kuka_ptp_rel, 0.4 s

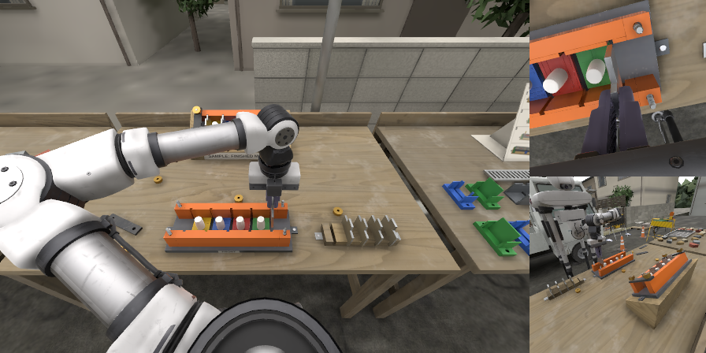R joints -65 107 78 131 70 88 -67, 585 -20 143, 0 1 -100, -1 -100 -1, 5. Torso joints 598. Base. Head 0 45. Camera 251 0 572, 71 0 -71, 0 -100 0

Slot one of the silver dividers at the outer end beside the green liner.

PTP_REL {A1 -0.49, A2 -0.45, A3 0.74, A4 0.66, A5 0.93, A6 -0.62, A7 -0.12}
GRIP(0.0)
